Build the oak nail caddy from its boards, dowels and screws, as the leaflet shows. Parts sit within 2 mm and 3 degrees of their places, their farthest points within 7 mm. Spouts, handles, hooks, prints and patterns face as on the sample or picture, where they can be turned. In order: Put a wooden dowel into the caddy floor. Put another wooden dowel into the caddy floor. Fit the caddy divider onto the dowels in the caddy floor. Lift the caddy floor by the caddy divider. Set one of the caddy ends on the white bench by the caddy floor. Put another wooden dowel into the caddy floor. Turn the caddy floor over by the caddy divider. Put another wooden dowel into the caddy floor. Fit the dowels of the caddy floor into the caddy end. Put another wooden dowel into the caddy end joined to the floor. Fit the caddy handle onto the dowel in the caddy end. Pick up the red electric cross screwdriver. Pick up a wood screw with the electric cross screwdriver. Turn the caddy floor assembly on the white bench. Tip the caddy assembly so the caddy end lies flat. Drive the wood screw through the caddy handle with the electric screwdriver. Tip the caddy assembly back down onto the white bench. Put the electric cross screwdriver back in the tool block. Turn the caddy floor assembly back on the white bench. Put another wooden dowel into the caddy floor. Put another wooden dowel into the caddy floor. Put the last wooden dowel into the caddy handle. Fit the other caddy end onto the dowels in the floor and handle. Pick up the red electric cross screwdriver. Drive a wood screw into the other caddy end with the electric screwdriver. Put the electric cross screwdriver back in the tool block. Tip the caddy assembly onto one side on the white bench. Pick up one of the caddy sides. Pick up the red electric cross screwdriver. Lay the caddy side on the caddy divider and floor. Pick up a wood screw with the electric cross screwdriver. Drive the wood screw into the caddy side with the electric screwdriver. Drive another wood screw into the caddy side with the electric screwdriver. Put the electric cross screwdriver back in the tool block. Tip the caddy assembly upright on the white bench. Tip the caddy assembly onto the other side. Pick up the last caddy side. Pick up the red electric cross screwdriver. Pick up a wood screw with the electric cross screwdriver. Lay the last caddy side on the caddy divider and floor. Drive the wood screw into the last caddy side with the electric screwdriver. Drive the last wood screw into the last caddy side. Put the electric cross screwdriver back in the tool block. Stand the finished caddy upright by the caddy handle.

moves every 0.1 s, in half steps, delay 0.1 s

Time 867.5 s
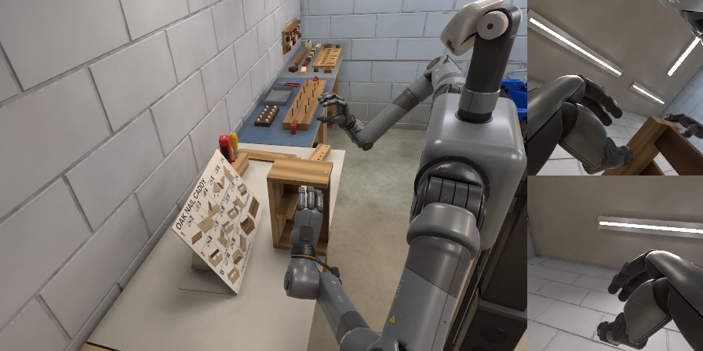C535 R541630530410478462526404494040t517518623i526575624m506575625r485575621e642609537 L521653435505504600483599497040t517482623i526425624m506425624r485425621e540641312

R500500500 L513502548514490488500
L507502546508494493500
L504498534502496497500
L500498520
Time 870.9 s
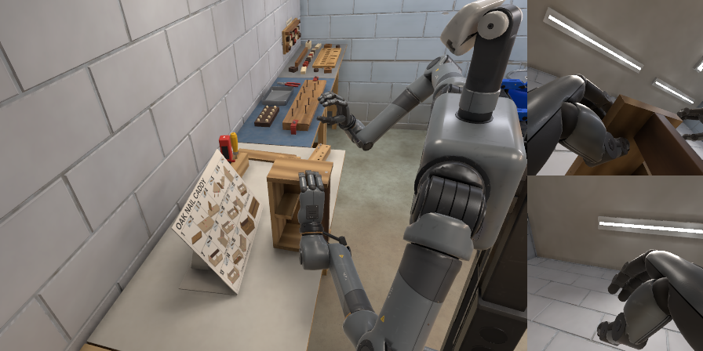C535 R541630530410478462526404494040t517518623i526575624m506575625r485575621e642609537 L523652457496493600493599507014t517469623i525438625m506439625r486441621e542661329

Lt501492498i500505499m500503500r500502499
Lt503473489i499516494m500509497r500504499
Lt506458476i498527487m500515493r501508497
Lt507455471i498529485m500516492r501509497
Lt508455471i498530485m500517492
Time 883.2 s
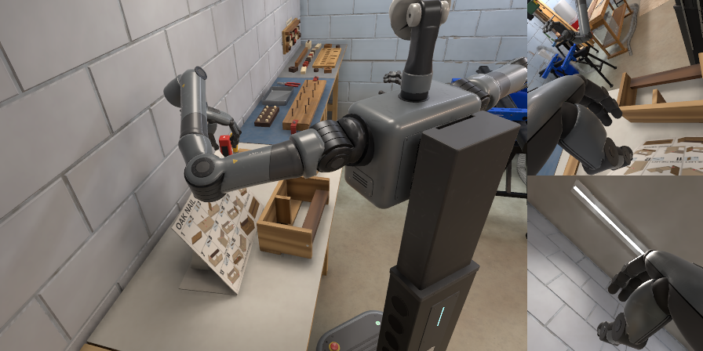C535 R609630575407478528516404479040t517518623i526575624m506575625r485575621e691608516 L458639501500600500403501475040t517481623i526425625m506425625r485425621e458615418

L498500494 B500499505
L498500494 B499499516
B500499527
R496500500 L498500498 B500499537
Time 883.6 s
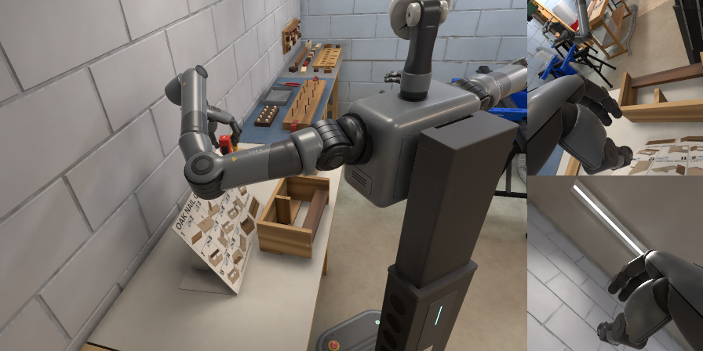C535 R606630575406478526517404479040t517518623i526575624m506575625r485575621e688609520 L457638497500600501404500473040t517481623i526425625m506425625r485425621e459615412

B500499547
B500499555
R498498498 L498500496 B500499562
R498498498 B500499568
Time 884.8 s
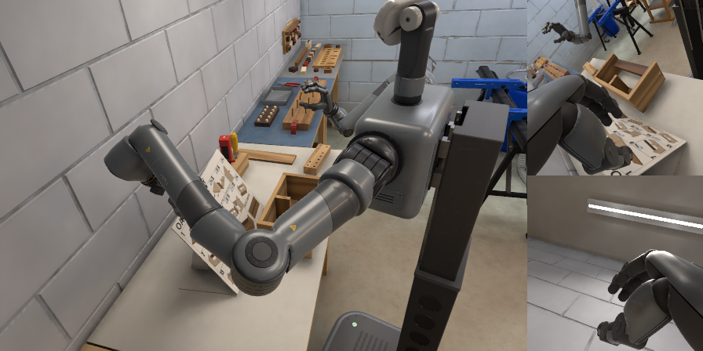C535 R522630559408478467526404492040t517518623i526575624m506575625r485575621e619609562 L445639410500600501436501423040t517481623i526425625m506425625r485425621e497615341

B501499558
B501499549
L500500503 B501499541
R503500503 B501499531
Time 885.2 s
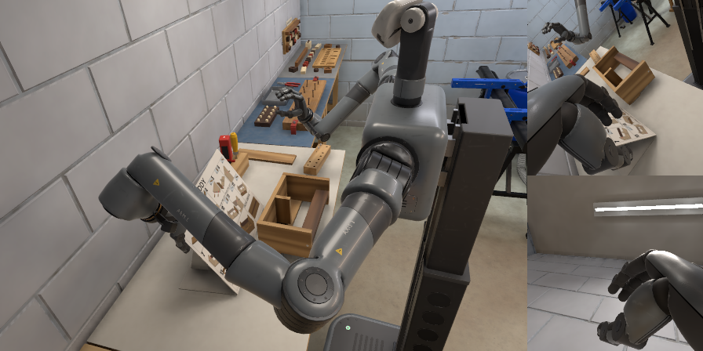C535 R502630546415478452527404497040t517518623i526575624m506575625r485575621e599609566 L451639386500600501450501413040t517481623i526425625m506425625r485425621e513615328

L500500503 B501499520
B501499510
R503500503 L500498503
hold
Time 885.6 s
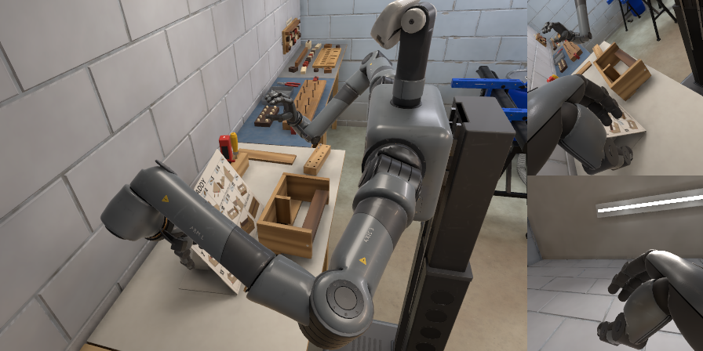C535 R496630542418478448527404498040t517518623i526575624m506575625r485575621e594609566 L454639379500600501455501411040t517481623i526425625m506425625r485425621e517615325

hold
R500500500
hold
L500500500
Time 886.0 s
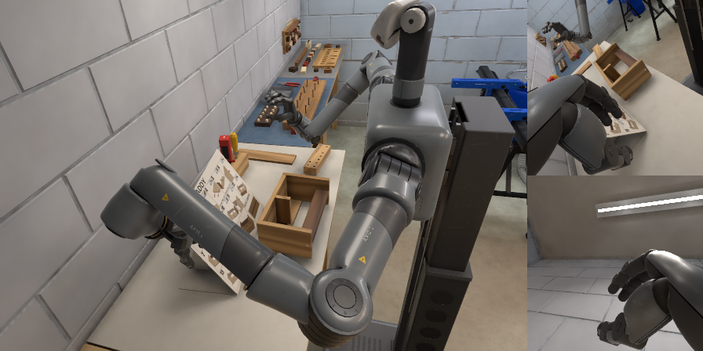C535 R496630542417478448527404498040t517518623i526575624m506575625r485575621e594609566 L454639379500600501455501411040t517481623i526425625m506425625r485425621e516615325

hold
hold
R495498507502500496500t500496500i500504500m500504499r500504500 B500500500
R489496512503498492500t500490500i501510500m500510499r499510500
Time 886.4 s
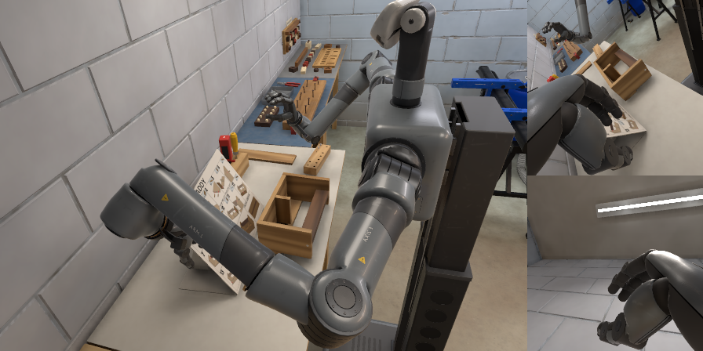C535 R496630543417479448526403498041t517518623i526575624m506576625r485576621e594608566 L454639380500600501455501411040t517481623i526425625m506425625r485425621e516615325

R479492522505496485500t500485500i501515500m500515500r499515500
R467490532507494478500t500483500i502517500m500517500r498517500
R460488542509494471500t500482500i502516501m500517500r498517500
R455486549509494468500
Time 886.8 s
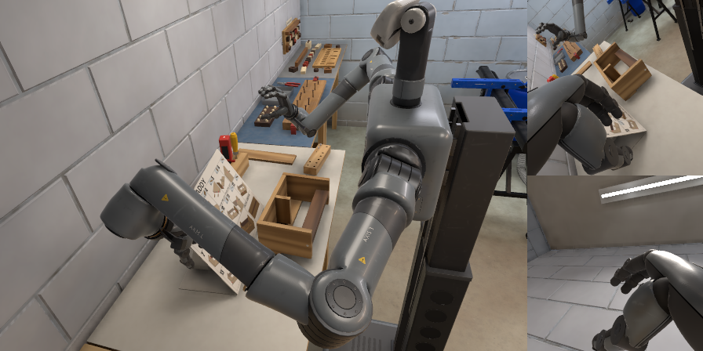C535 R489629549418495444510401494080t516499624i528595625m506595625r483595622e593605566 L454639379500600501455501411040t517481623i526425625m506425625r485425621e516615325

R453484550509496465500i501506500
R452484548509498465500
R452486548509502465500m500501500
R451486550506506465500
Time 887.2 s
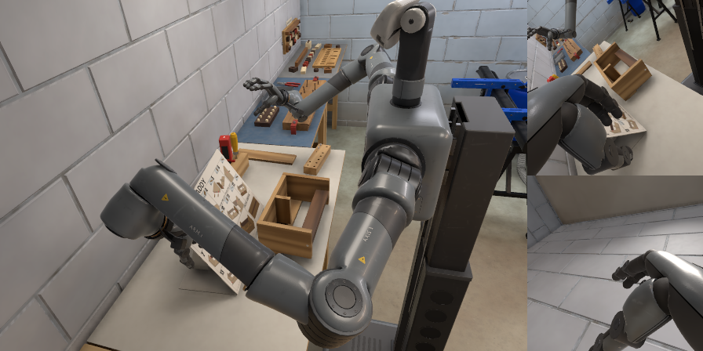C535 R479626560421520442484402487093t517492623i529601625m506601624r483601622e591602566 L454639380500600501455501411040t517481623i526425625m506425625r485425621e516615325

R455486551506508465500
R460486552505508466500
R469490555503512468500
R479492557503516468500
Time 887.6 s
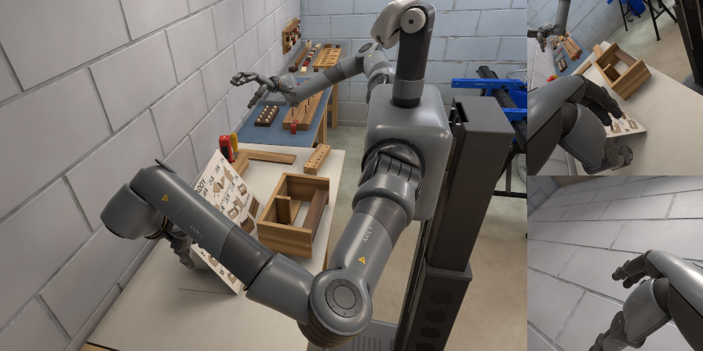C535 R470624572426542448459410486093t517492623i529601625m506601624r483601622e589600566 L454639379500600501455501411040t517481623i526425625m506425625r485425621e516615325

R488492559502518466500
R494492562500518467500
R497496565500520470500
R498498561499522472500
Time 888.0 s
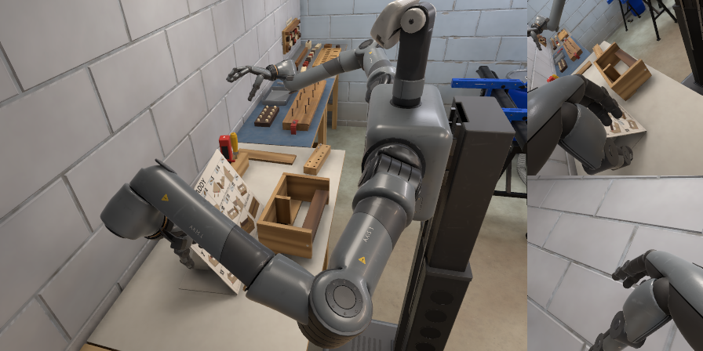C535 R468623586432560458436423493093t517492623i529601625m506601624r483601622e589597566 L454639379500600501455501411040t517481623i526425625m506425625r485425621e516615325

R499504552497524473500
R502514544497526476500
R508526530497526476500
R513536518497526476500
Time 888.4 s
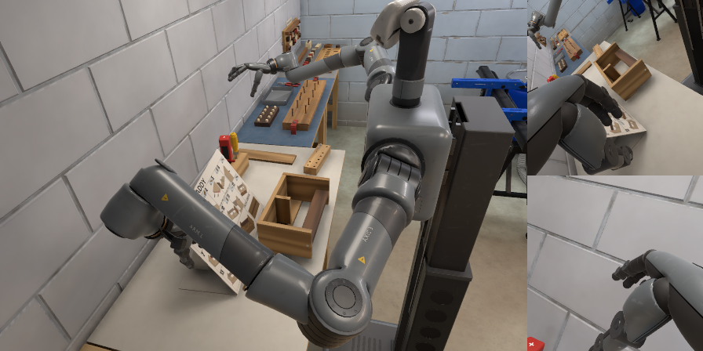C535 R469627596438572469423437508093t517492623i529601625m506601624r483601622e590594565 L454639380500600501455501411040t517481623i526425625m506425625r485425621e516615325

R515544511496528477500
R515550508495528480500
R517550507494530481500
R515550505494530481500
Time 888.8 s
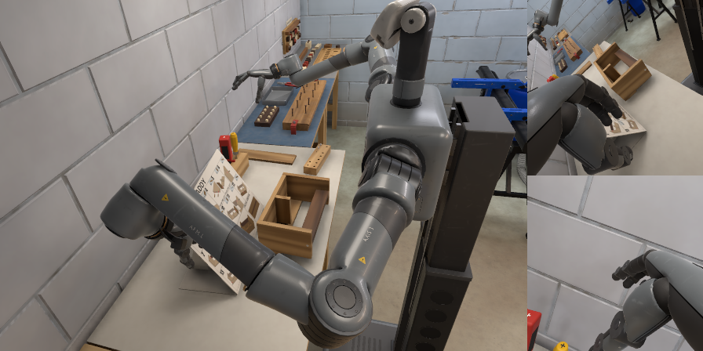C535 R472638598445580478417451528093t517492623i529601625m506601624r483601622e595591564 L454639380500600501455501411040t517481623i526425625m506425625r485425621e516615325

R514548506494530481500
R514546506494530481500
R512540505495528486500
R511536503495524488500
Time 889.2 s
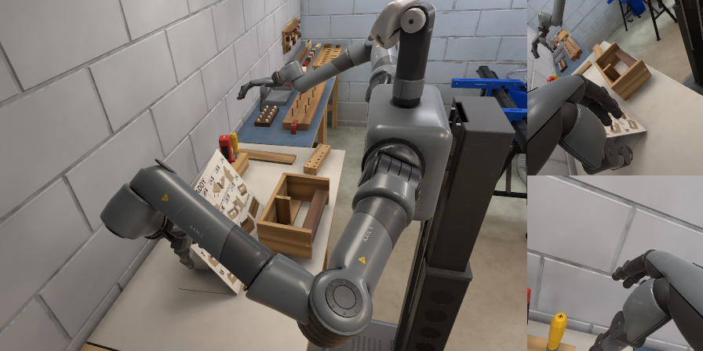C535 R475647600451586485420463547093t517492623i529601625m506601624r483601622e596590564 L454639380500600501455501411040t517481623i526425625m506425625r485425621e516615325

R514538504495524488500e510518502
R514540504495528488500
R517546507494532487500
R512542508494532487500
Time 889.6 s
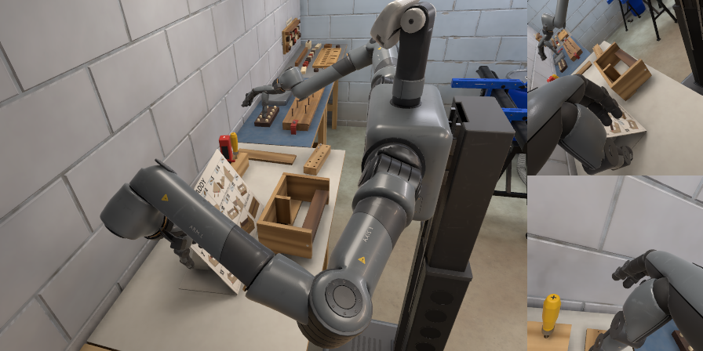C535 R478656601457590490428472564093t517492623i529601625m506601624r483601622e598592564 L454639379500600501455501411040t517481623i526425625m506425625r485425621e516615325

R512544505494532487500
R514544506494534487500
R514544506494534487500
R512544505495534488500
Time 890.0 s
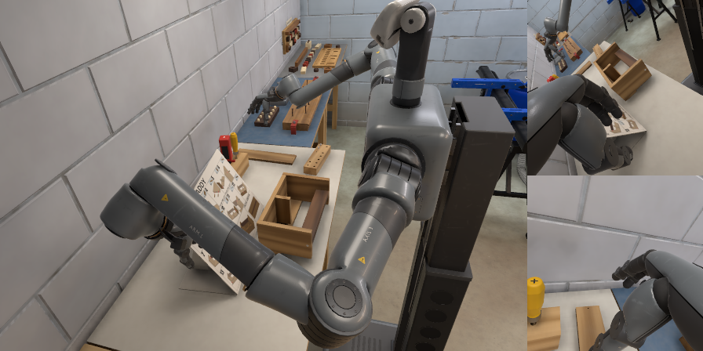C535 R481667603465593496447484583093t517492623i529601625m506601624r483601622e596599565 L454639379500600501455501411040t517481623i526425625m506425625r485425621e516615325

R514542506495534488500
R512542508495534488500
R512542508496534490500
R512544505496534490500
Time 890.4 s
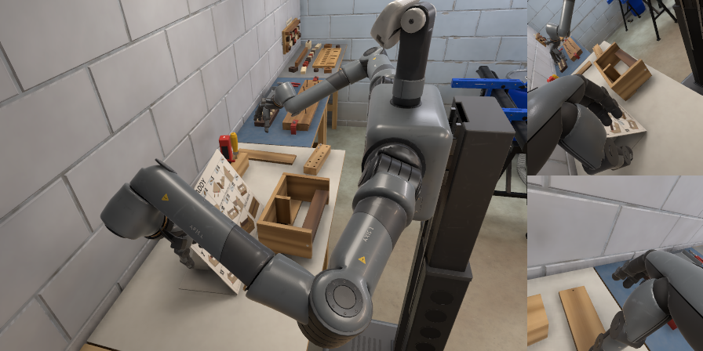C535 R484675604471596499466490594093t517492623i529601625m506601624r483601622e593605566 L454639380500600501455501411040t517481623i526425625m506425625r485425621e516615325

R512542505495534488500
R514542506495534488500
R511542506496534490500
R511542506496534490500
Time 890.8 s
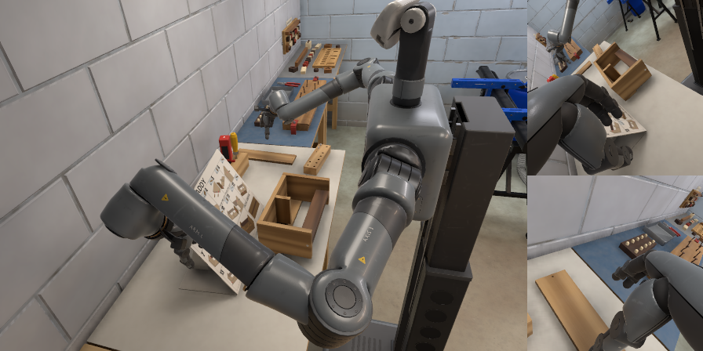C535 R488686606480598503495496600093t517492623i529601625m506601624r483601622e586616566 L454639380500600501455501411040t517481623i526425625m506425625r485425621e516615325

R511540506498534489500
R514540506498534489500
R511542506499532490500
R510544505499530490500
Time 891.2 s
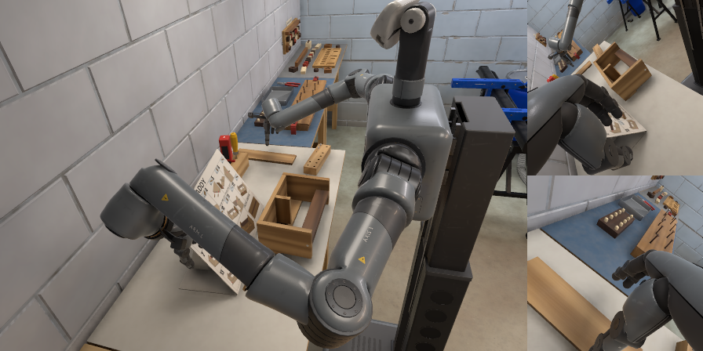C535 R490694608488599504517498598093t517492623i529601625m506601624r483601622e580623565 L454639379500600501455501411040t517481623i526425625m506425625r485425621e516615325

R510546505498526491500
R506546503499518496500
R503544503500512497500
R501532501
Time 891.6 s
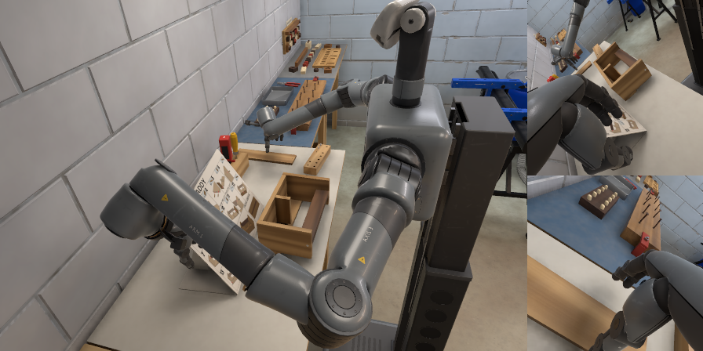C535 R492706609494600504535498594093t517492623i529601625m506601624r483601622e571632561 L454639380500600501455501411040t517481623i526425625m506425625r485425621e516615325

R500518503
R501508501
R500502500
hold
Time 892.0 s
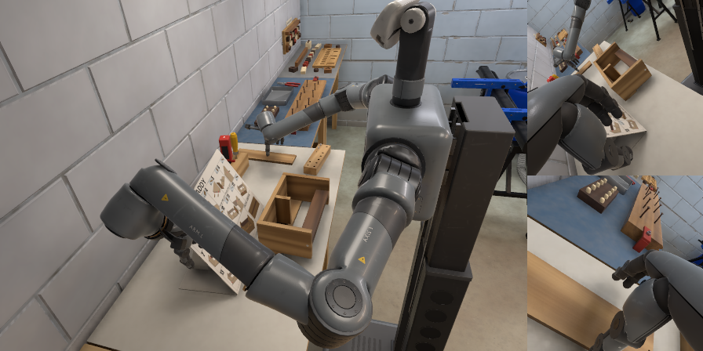C535 R492708609494600505535498594093t517492623i529601625m506601624r483601622e571634560 L454639379500600501455501411040t517481623i526425625m506425625r485425621e516615325

hold
R499504499
R499510499
R499520499e487504498
R497528500
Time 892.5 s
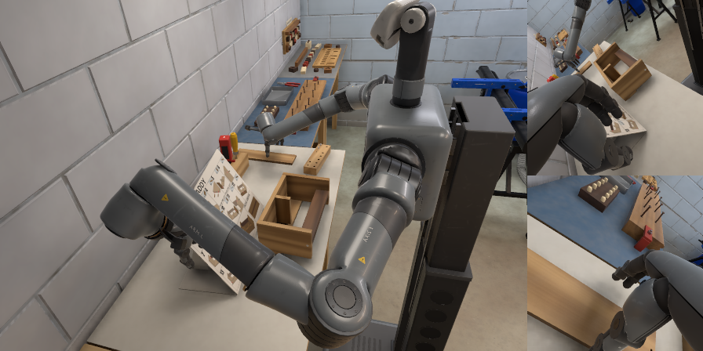C535 R492710609494600505535498594093t517492623i529601625m506601624r483601622e570634560 L454639379500600501455501411040t517481623i526425625m506425625r485425621e516615325

R497534500
R497538497
R499532499
R500522500
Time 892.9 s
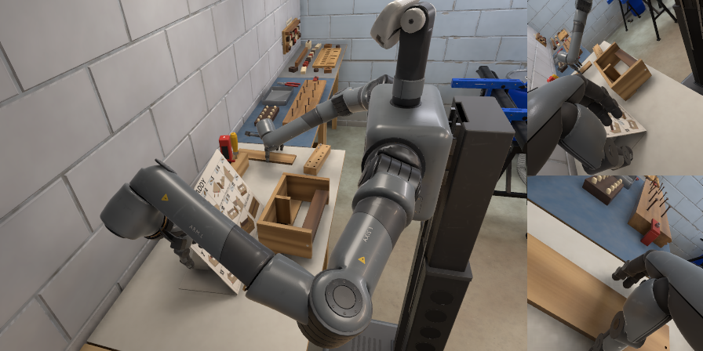C535 R491718609494600504535498594093t517492623i529601625m506601624r483601622e567638557 L454639380500600501455501411040t517481623i526425625m506425625r485425621e516615325

R500512503500500500500
R500506500
hold
hold
Rt500503500i500498500m500497500r500499500 Lt500503500i500497500m500497500r500497500
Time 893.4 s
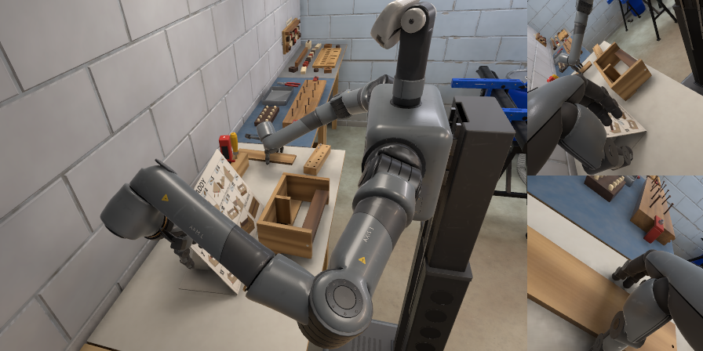C535 R491720609494600505535498594093t517492623i529601625m506602624r483601622e566639557 L454639379500600501455501411040t517481623i526425625m506425625r485425621e516615325

R500502500t500506500i500496500m500494500r500496500 Lt500509500i501492500m500491500r499492500
Lt500514500i501487500m500486500r499486500
Rt500505500i500497499m500494500r500496500 Lt500517500i502483500m500483500r499483500
Rt500506500i500496499m500494500r500496500 Lt500518500i502483500m500483500r498482500
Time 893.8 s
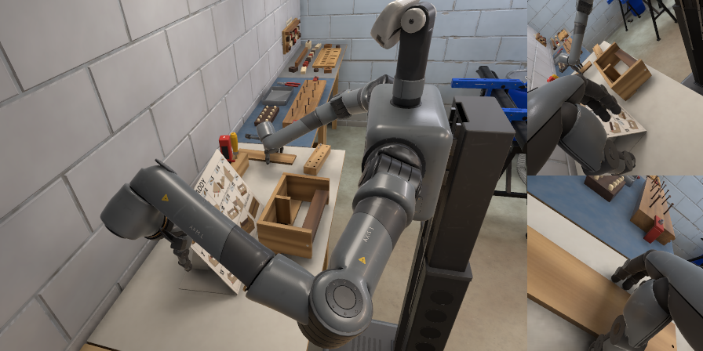C535 R491720609494600505535498594084t517497623i528597625m506598624r483598621e566639557 L454639379500600501455501411060t517492623i527415625m506414625r484414621e516615325

Rt500506501i500496500m500494501 Lt500518499i501486500m500482500r498483500
Rt500507500i499494500m500494500r500496500
Rt500506500i499493500m500494500r500496500 Li501494499
Rm500495500r500496500 Lr500498500
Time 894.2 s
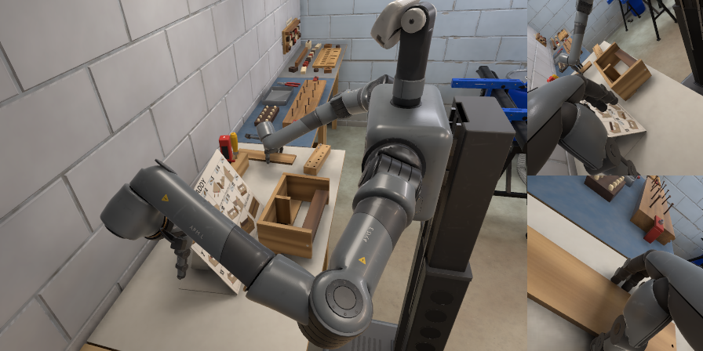C535 R491720609494600504535498594073t516501623i528591624m506591624r483592621e566639557 L454639379500600501455501411096t517512622i529397625m506394625r482395621e516615325

Rt500506501i500497501m500499501r500495500
Rt501519500i499492500m500496500r501494500
Rt502532498i499485500m500493500
Rt502535496i499482499m500491499r500496500
Rt502535496i499481499m500490499
hold
Rm500490499
hold
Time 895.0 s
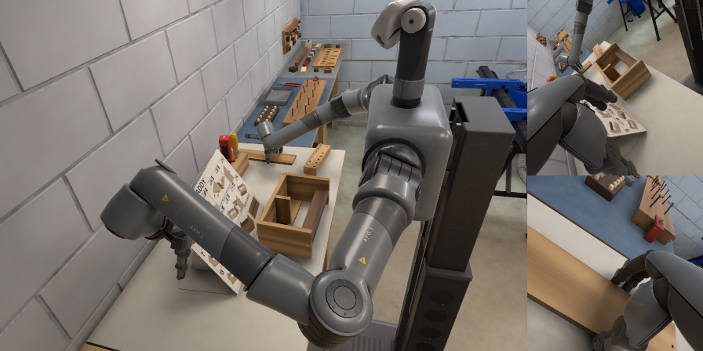C535 R491719609494600504535498594069t516504624i527589625m506589624r484590621e566639557 L454639379500600501455501411096t517512622i529395624m506394625r482394621e516615325

L501496504503500503500
L502492511507502505500
R501504501 L509484522512506508500
L513478532519508512500
L515472540526508514500
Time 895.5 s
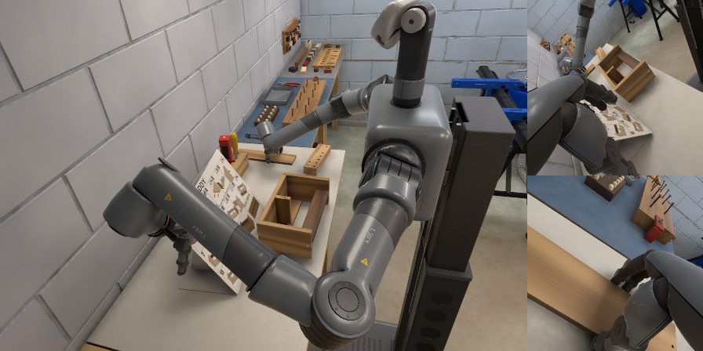C535 R491719609494600504535498594069t516504624i527589625m506589624r484590621e566639557 L455636383495600508452505412096t517512622i529395624m506394625r482394621e518616324

L515468546530510516500
R501502501 L514468549530510519500
R501500501 L516468548530510519500
R501494501 L517468549532512517500
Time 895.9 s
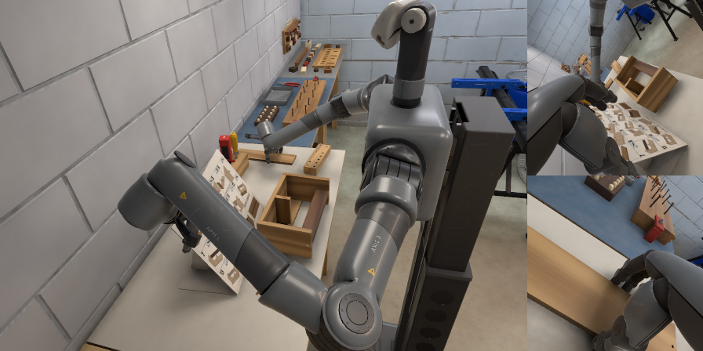C535 R491719609494600504535498594069t516504624i527589625m506589624r484590621e566639557 L458629393483594530445516418096t517512622i529395624m506394625r482394621e520623324

R501486501 L516468548532512517500
R499472501 L516470548530510519500e502532509
R497458497500498500500 L516470548530510519500
R495442494496498501500 L516470545530510519500
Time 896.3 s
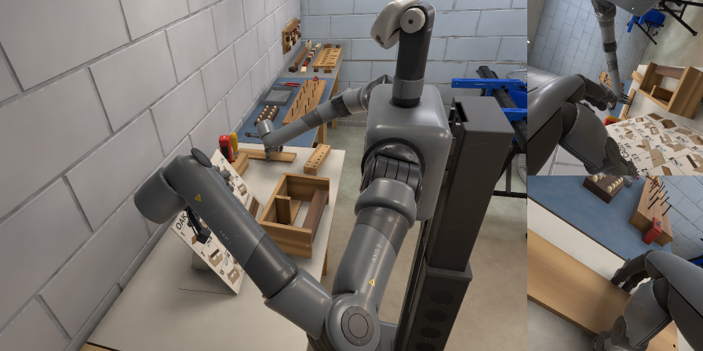C535 R491716609494600504535498594069t516504624i527589625m506589624r484590621e568637559 L461622405475581552435526428096t517512622i529395624m506394625r482394621e521631327

R492430491490496504500 L516470545532510517500
R485418486485492508500e520454522 L516470548532512517500
R480412481481490509500e519450521 L514470549530512519500
R474406477477488510500e518452516 L514470549530510519500
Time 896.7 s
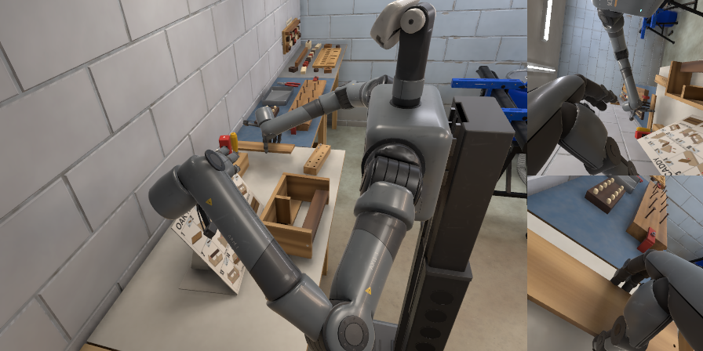C535 R488700606490599496531507595069t516504624i527589625m506589624r484590621e572628563 L464614416470563572426532441096t517512622i529395624m506394625r482394621e519639332

R474404475475486511500 L514472549530510519500
R473402476477486513500t504534496 L514472549532510517500
R473404476477484513500 L514470549532512517500
R473404476477484513500 L514470549530512519500e487530536
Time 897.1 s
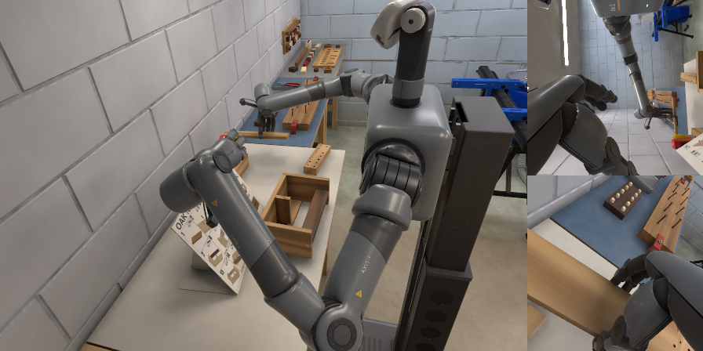C535 R482679600483596477519526595069t516504624i527589625m506589624r484590621e575619565 L467607428469540586417533455096t517512622i529395624m506394625r482394621e517648339

R474406475478484512500 L514472549530510519500e487528536
R473406476478484512500 L514472549530510519500
R474406475477484513500 L513470550532510517500
R473404476478484514500 L513470550532510517500
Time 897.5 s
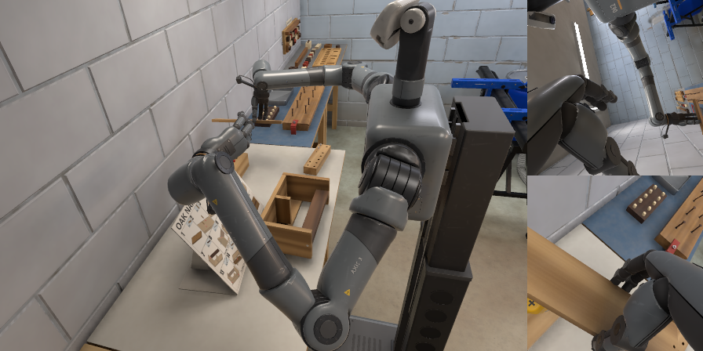C535 R477661594480590461506541591069t517504624i527589625m506589624r484590621e575614566 L470601438472519594410530467096t517512622i529395624m506394625r482394621e514652346

R474412477481484515500 L512474546529510517500
R484446485488490508500e489482499 L507484529518506511500
R495482494497496503500
hold
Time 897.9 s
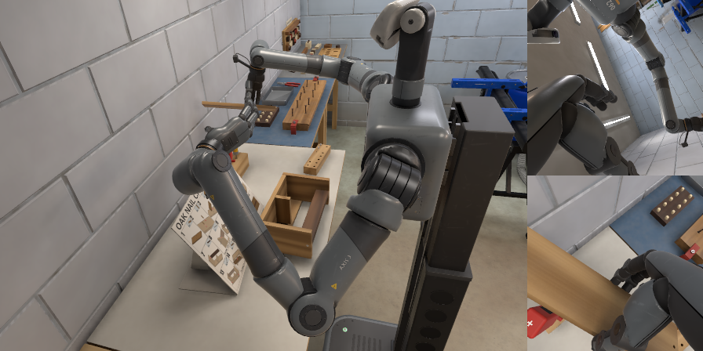C535 R472644589477582448493552585069t517504624i527589625m506589624r484590621e572610566 L472595448478497597405525479096t517512622i529395624m506394625r482394621e511658356

hold
hold
hold
hold
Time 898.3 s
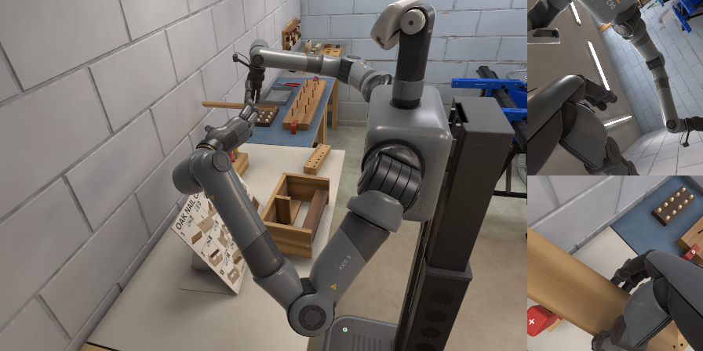C535 R472644589477582448492552585069t517504624i527589625m506589624r484590621e572610566 L472595447478497597405525479096t517512622i529395624m506394625r482394621e510658357

R501500499t502534496i499481499
hold
hold
hold
hold
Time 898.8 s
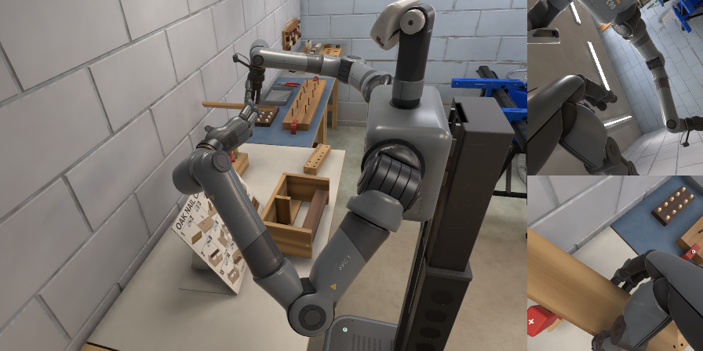C535 R472644589477582448492552585069t517504624i527589625m506589624r484590621e572610566 L472595447477497597405525479096t517512622i529395624m506394625r482394621e510658356

R488460489491492508500 L505490517510504508500e496502517
R477420478482486513500 L508482533519506512500e490506533
R472404474481482515500 L507484529517506509500e491508532
R473408473482482516500 L503492516510504505500
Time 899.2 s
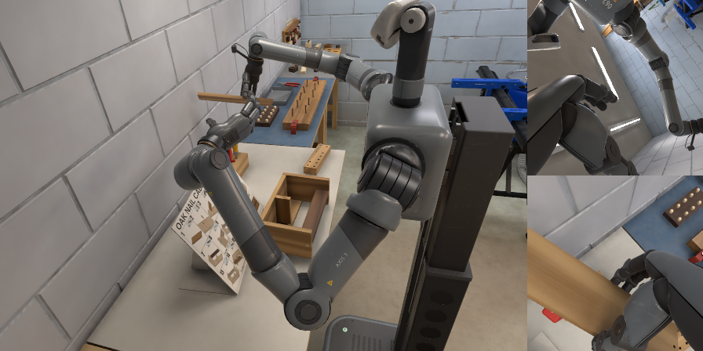C535 R468630585476575438481559578069t517504624i527589625m506589624r484590621e568607565 L473592452481486597403521484096t517512622i529395624m506394625r482394621e509659362

R472404472484482518500 L503496506
R475406472482482516500 L503498500501500501500
R473408470482482516500
R474416465484482518500
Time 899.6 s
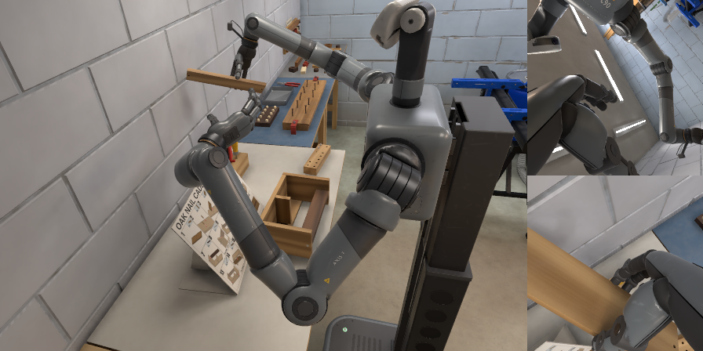C535 R463612579477564427465565568069t517504624i527589625m506589624r484590621e561604563 L474591453482484597403520486096t517512622i529395624m506394625r482394621e509659363

R476434452485480519500
R479454438485482519500
R483476421485482519500
R486492410485482519500
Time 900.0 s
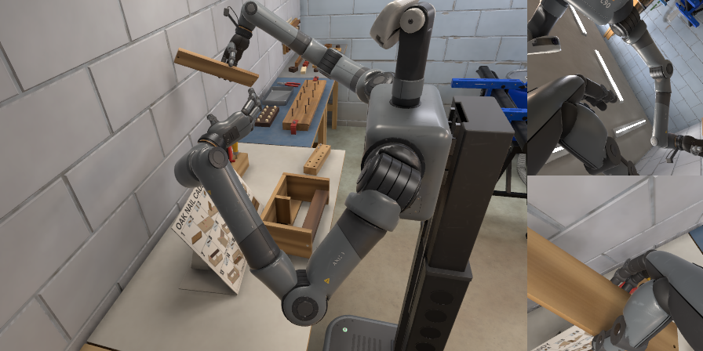C535 R458599567480552417447566554069t517504624i527589625m506589624r484590621e554602561 L474591453482484597403520486096t517512622i529395624m506394625r482394621e509659363

R485500403486482518500
R485502400486480518500
R484504399485480519500
R485504400486482521500t501534496i499481499r500495500e501532499
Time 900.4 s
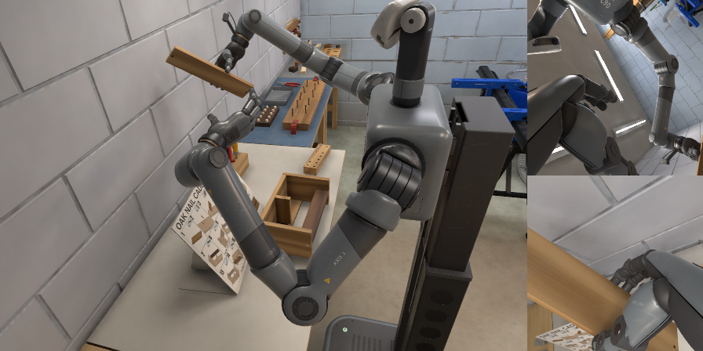C535 R455599542488540409430562536069t517504624i527589625m506589624r484590621e556611561 L474591453482484597403520486096t517512622i529395624m506394625r482394621e509659363

R490502399488482519500
R495504399488482519500
R504506402488482519500
R513506404489482521500
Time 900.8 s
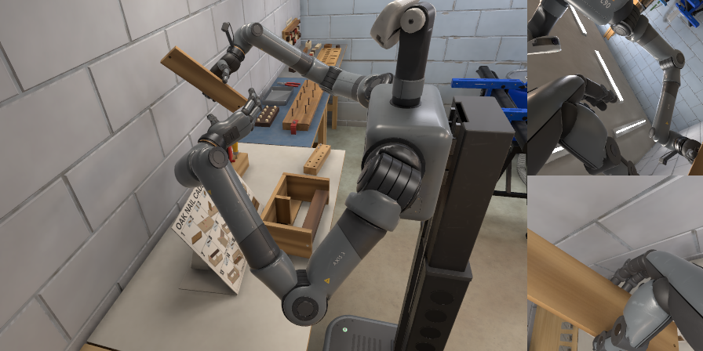C535 R454600520496530405418553520069t515504624i527589625m506590624r484590621e556619560 L474591453482484597403520486096t517512622i529395624m506394625r482394621e509659363

R525508405488482522500
R535510407489484521500
R540510407489484521500
R540510407489482521500
